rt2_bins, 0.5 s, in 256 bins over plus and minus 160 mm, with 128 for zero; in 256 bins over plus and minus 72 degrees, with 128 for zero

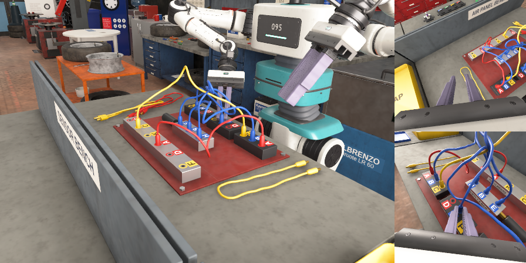R 377 9 941, 44 48 -76, 73 -68 -1, 13. L 482 384 1134, 51 -23 -83, -41 -91 0, 30. Base. Camera 1001 839 1342, -49 -77 -41, -85 53 1

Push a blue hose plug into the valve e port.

0 128 128 128 128 128 128 205 128 128 128 128 128 128 196 128 128 128
